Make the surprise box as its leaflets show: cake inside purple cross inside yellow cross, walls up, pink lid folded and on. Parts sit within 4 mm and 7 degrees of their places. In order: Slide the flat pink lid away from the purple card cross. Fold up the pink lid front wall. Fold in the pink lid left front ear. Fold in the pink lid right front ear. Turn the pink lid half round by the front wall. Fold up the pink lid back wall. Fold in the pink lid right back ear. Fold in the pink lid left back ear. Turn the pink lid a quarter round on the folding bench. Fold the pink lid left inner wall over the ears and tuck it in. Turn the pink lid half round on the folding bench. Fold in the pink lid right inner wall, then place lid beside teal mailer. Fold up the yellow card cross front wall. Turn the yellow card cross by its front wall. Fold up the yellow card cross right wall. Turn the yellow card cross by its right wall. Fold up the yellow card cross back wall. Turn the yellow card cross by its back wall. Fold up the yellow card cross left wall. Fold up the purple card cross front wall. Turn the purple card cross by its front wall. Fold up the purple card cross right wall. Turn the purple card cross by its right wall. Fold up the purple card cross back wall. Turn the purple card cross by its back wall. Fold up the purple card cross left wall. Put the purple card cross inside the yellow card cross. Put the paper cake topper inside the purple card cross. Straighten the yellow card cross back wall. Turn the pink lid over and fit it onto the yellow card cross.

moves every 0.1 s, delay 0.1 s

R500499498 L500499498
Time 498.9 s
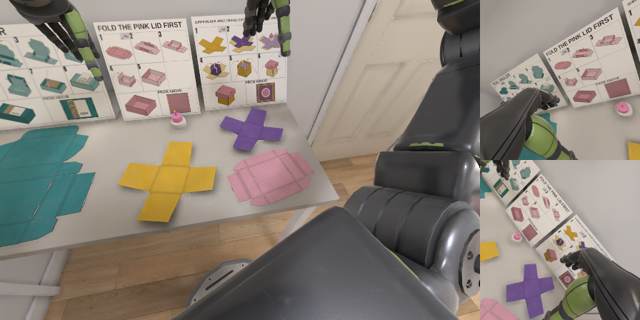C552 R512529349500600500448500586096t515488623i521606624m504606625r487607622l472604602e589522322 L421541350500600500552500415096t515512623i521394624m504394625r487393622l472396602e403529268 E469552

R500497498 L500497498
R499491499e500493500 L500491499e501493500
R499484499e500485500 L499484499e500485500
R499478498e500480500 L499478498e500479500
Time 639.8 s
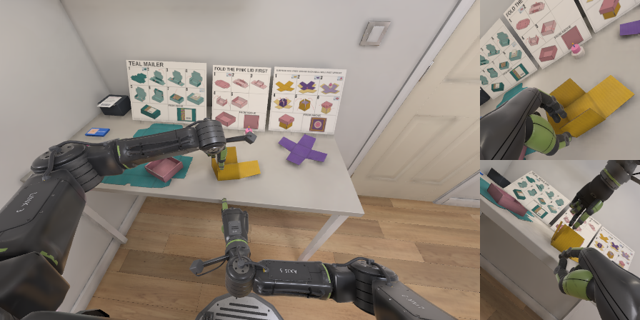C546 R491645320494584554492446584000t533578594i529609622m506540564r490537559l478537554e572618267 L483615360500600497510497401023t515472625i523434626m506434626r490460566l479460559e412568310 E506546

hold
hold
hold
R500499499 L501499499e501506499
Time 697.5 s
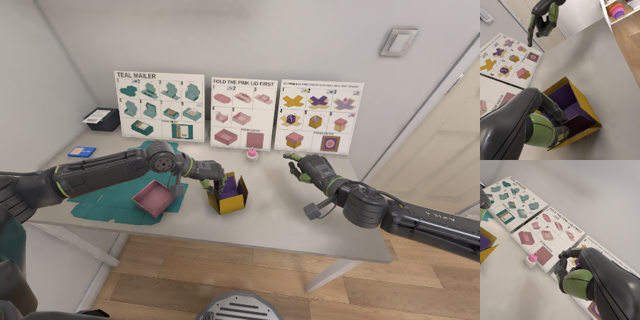C546 R543607341482584551474446580000t533578594i529610622m506540564r490537559l478537554e625569259 L480624336509600501407509465000t515462625i523450625m506449625r490457556l478459551e387571291 E506546

hold
Lt501496499i499503499m500502499
Lt500499500i500501500m500501500
Lt500502500i500498500m500498500
Lt500504500i501493501m500496500
Lt500507500i500489500m500491500r500501502l500501501
Lt501506499r500502506l501502505
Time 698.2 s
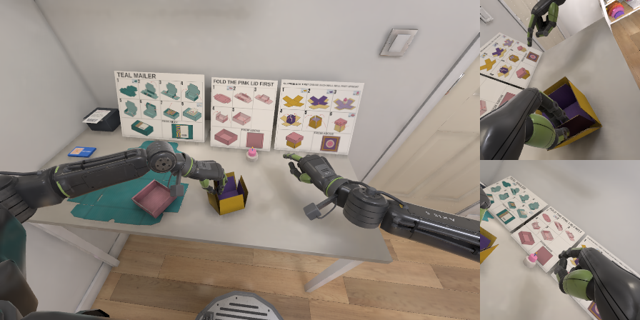C546 R543607341482584551474446580000t533578594i529610622m506540564r490537559l478537554e625569259 L480624336509600501407509465004t514465625i524446626m506446625r490457556l478459551e387570291 E506546

Lt501502499i500495499r500501504l500501504
Lr500503504l500501503
L500492499r500501505l500501504
L500479499e498489502
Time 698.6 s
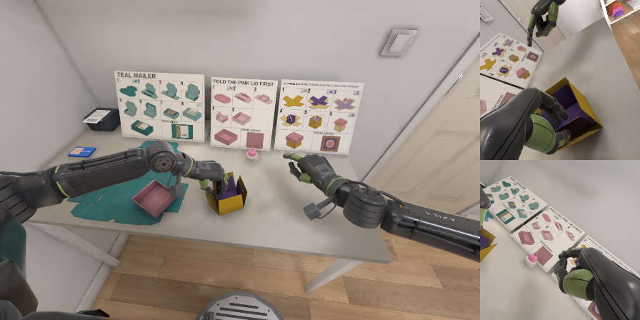C546 R543607341482584551474446580000t533578594i529610622m506540564r490537559l478537554e625569259 L480624336509600501407509465014t515468624i524439625m506439625r490460561l478460555e387570291 E506546

L500467500t500503500i500497500m501496500l501500504
L500460499r500500502l501500502
L507466511500495500500t500512500i500488500m500488500
L520484532500487501500t500516500i500484500m500484500r500500501
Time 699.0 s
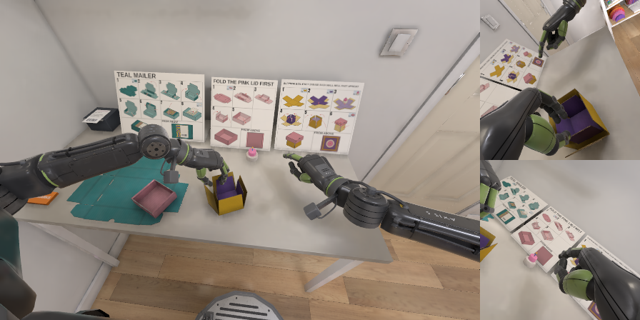C546 R543607341482584551474446580000t533578594i529610622m506540564r490537559l478537554e625569259 L480609337509600502407509464020t515471624i524436625m507436625r490460566l479461559e386565292 E506546

L530497548499482501500
L533501552499480502500m500493500e543501534
L533501552500479502500e545498531
L532501552501479502500e549499528
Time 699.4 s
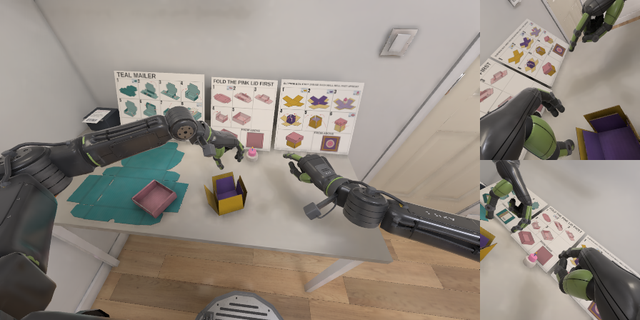C546 R543607341482584551474446580000t533578594i529610622m506540564r490537559l478537554e625569258 L492608357507600502420506441050t515485624i524421625m506421625r490460566l479461560e400565304 E506546

L532501552501479502500e553498525
L532501552501479501500
L527505544501484501500
L519514531501492501500
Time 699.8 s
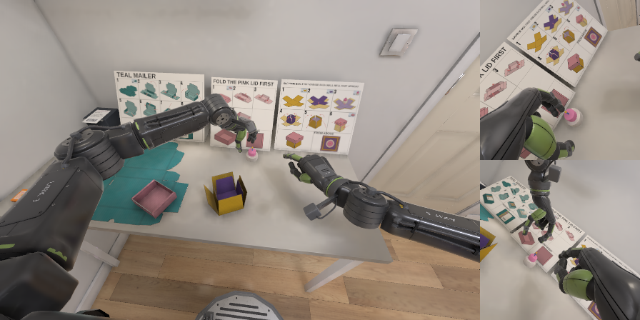C546 R543607341482584551474446580000t533578594i529610622m506540564r490537559l478537554e625569258 L506609379504600503441505420050t515486624i524421625m506421625r490460566l479461560e423563315 E506546

L513519522
L510521519
L507516514
L503508506
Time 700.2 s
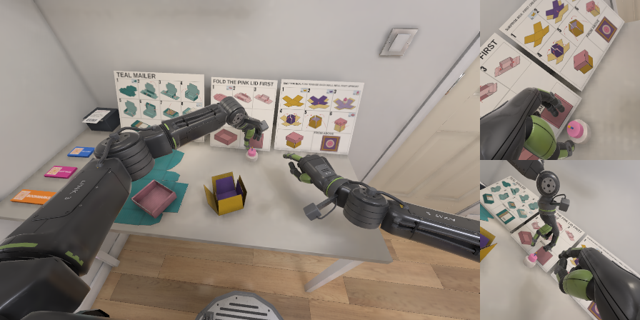C546 R543607341482584551474446580000t533578594i529610622m506540564r490537559l478537554e624569258 L512616389503600503444504417050t515486624i524421625m506421625r490460566l479461560e438566317 E506546

hold
hold
hold
L499499499
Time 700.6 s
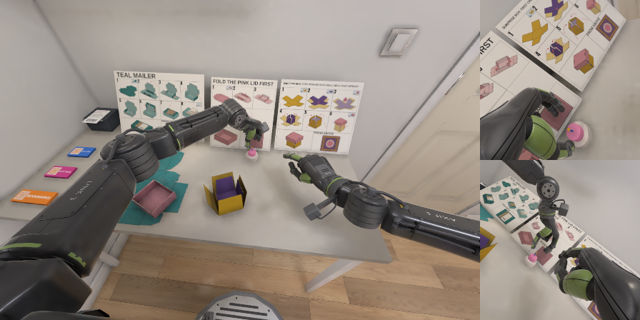C546 R543607341482584551474445580000t533578594i529610622m506540564r490537559l478537554e624569258 L513618390503600504444505417050t515486624i524421625m506421625r490460566l479461560e440567317 E506546

L499501499
L500512499
L500524498
L499527498
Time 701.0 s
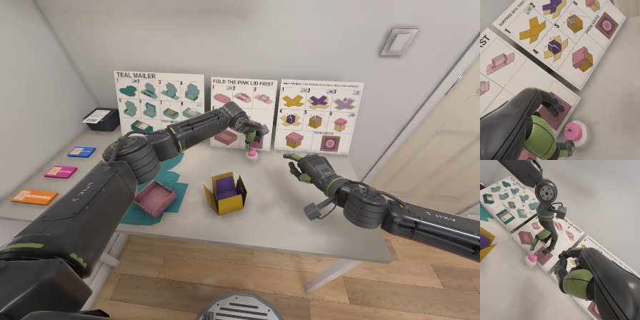C546 R543607341482584551474445580000t533578594i529610622m506540564r490537559l478537554e624569258 L513622390503600504444505417050t515486624i524421625m506421625r490460566l479461560e441568317 E506546

L498523499
L499512499
hold
hold
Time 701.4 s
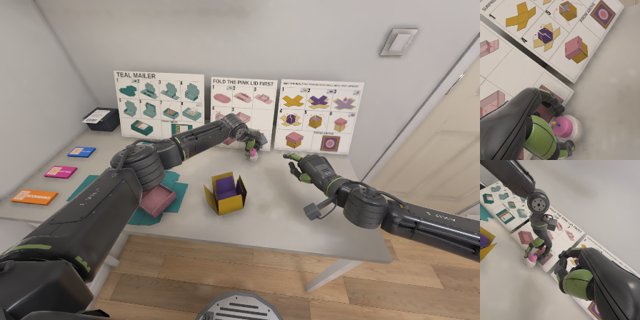C546 R543607341482584551474446580000t533578594i529610622m506540564r490537559l478537554e624569258 L513630390503600504444505417050t515486624i524421625m506421625r490460566l479461560e442573316 E506546

Lt500494500i500505500m500505500
L499499499
Li500505500m500505500
Lt500496500i500505500m500505500
Lt500497500i500504500m500505500
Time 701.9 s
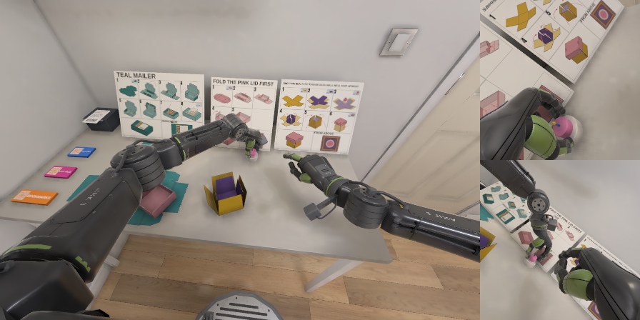C546 R543607341482584551474446580000t533578594i529610622m506540564r490537559l478537554e624569258 L513630390503600504444505417040t515481624i524426625m506426625r490460566l479461560e443573316 E506546

Lt500497500i500504500m500505500
Lt500497500i500504500m500505500
Lt500497500i500504500m500505500
Lt500496500i500504500m500502500
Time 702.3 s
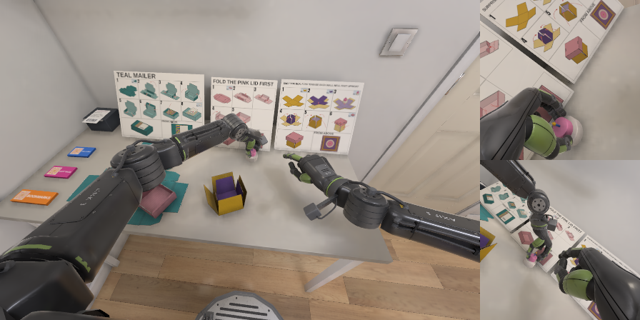C546 R543607341482584551474446580000t533578594i529610622m506540564r490537559l478537554e624569258 L513630390503600504444505417031t515478624i524431625m506432626r490460566l479461560e443573316 E506546

Lt500501500i500504500m500500499
Li500504500
Li500504500
Li500502500
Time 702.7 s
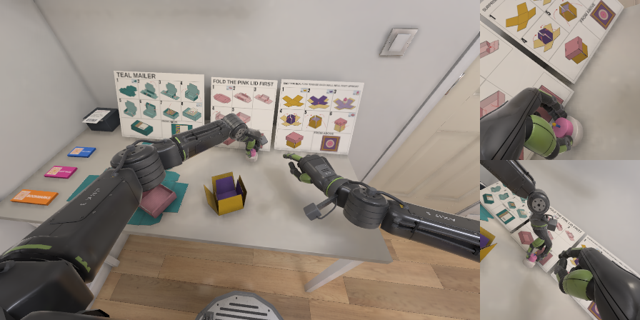C546 R543607341482584551474446580000t533578594i529610622m506540564r490537559l478537554e624569258 L513630390503600504444505417030t515479624i524436625m506432625r490460566l479461560e443573316 E506546

Lt500494500m500501500r500500499l500499499
Lt500493499r500500497l500499498
Lm500502500l500500497
L499497499i499503499m500503499r500500497l500500497
L499487499t501495499m500504499r500499497e498491502
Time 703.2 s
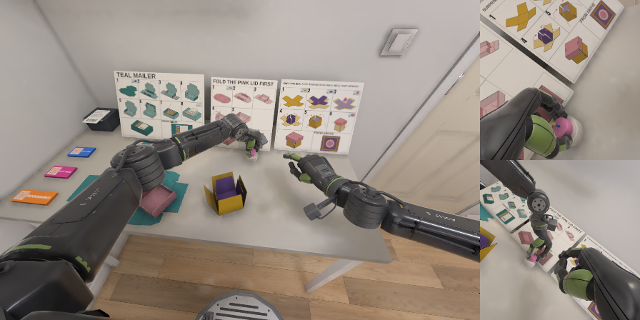C546 R543607341482584551474446580000t533578594i529610622m506540564r490537559l478537554e624569258 L513630390503600504444505417028t515477624i524436626m506432625r490460563l479461557e443573316 E506546

L498474499t501494499i499504499l501499498
L496462496r500499498l501499498
L494456491t500493499r500499498
L490454485
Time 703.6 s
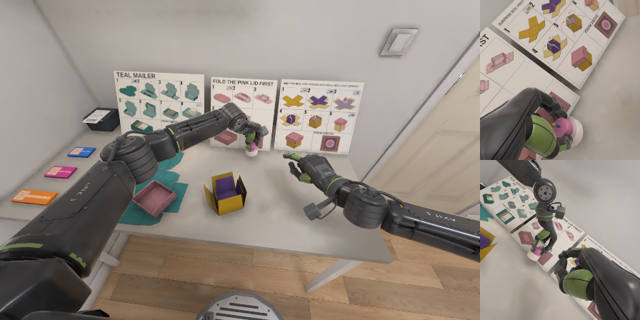C546 R543607341482584551474445580000t533578594i529610622m506540564r490537559l478537554e624569258 L512618389503600504444505417027t515477624i524436625m506433625r490459561l479460555e439568317 E506546

L485459477500501500500r500499498l500500499
L482475467500507500500t500492499m500504499l500499499e464489495
L482491460500514500500t501491499i500504499r499499498l500499498e461497491
L481499456499518500500t501491498r499499498e461501488
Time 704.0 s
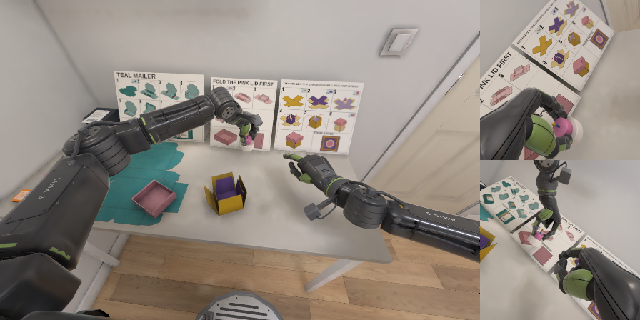C546 R543607341482584551474445580000t533578594i529610622m506540564r490537559l478537554e624569258 L506604378503600505438506421027t515477624i524436625m506433625r490458559l479459553e427562316 E506546

L481501455499519500500
L482500455499518500500r500499498l500500499
L483500454499518500500
L483500455499518500500
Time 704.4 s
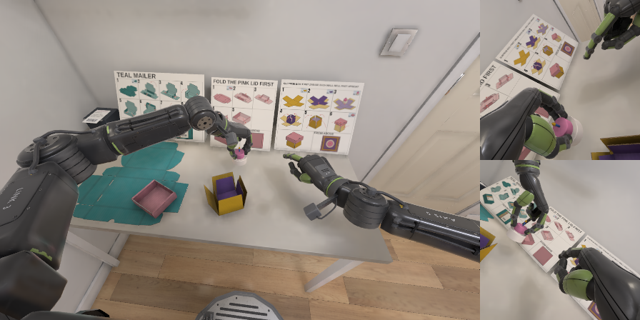C546 R543607341482584551474445580000t533578594i529610622m506540564r490537559l478537554e625569258 L499604359504600504420505440026t515476624i524436625m506433625r490457556l478459552e410562310 E506546

L482501455499519500500
L482501455499519499500
L483500458499517499500
L490499474500511500500
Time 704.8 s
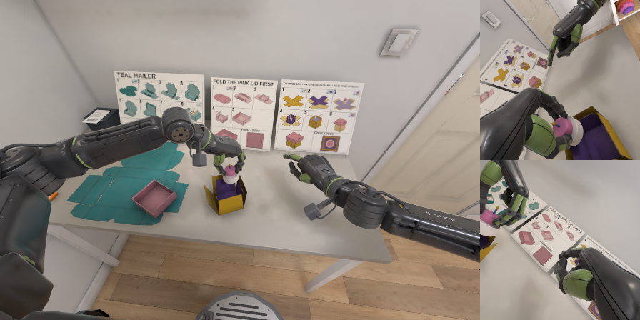C546 R543607341482584551474446580000t533578594i529610622m506540564r490537559l478537554e625569258 L491605340505600502407505464026t515476624i524436625m506433625r490457556l478459551e398564303 E506546

L497500490
Lt501493499i499504499
L500500500499500500500t501494499i499503499r500501501
Ll500500501
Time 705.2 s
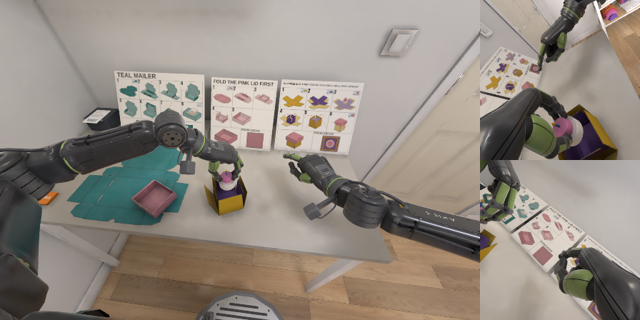C546 R543607341482584551474446580000t533578594i529610622m506540564r490537559l478537554e625569259 L489605336505600502405505470027t516476624i524436625m506433625r490457556l478459551e394564300 E506546

Lt500494499r500501502
L500501499m500503499
L499513498e499501499
L498525497e499508497
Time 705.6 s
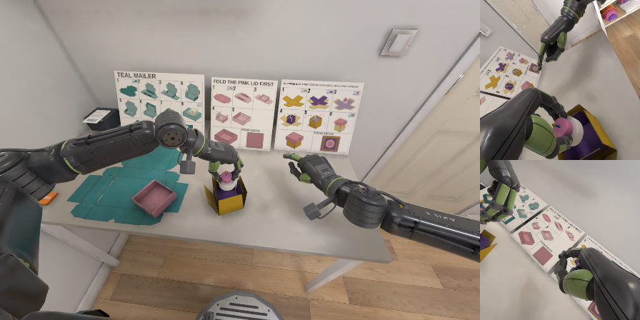C546 R543607341482584551474446580000t533578594i529610622m506540564r490537559l478537554e625569259 L489606336505600502405505470027t516477624i524436625m506433625r490458558l478459552e394564300 E506546

L498530498e500512497
L499531498
L500527499
L500523499
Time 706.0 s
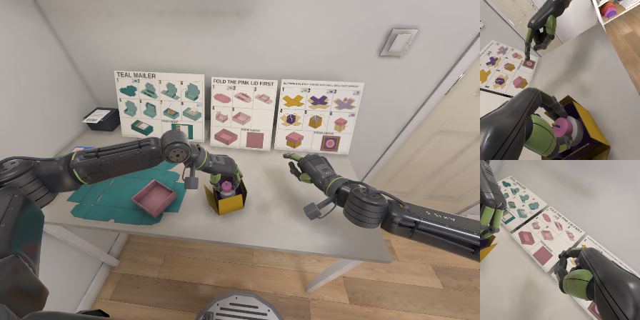C546 R543607341482584551474446580000t533578594i529610622m506540564r490537559l478537554e625569259 L489619335505600501405505470027t515477624i524436625m506433625r490458558l478459552e394568298 E506546

L500518499
L499514499
L500512499
L500510499
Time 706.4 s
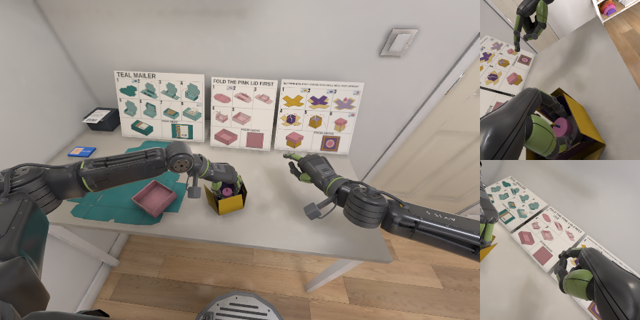C546 R543607341482584551474446580000t533578594i529610622m506540564r490537559l478537554e625569259 L489627335505600501405505470027t515477624i524436625m506433625r490458558l478459552e395572298 E506546

hold
L499500499t500495499i500502499l501500501
Lt500498500i500501500m500501500l501500500
Lt500501500i500499500m500499500l500500499
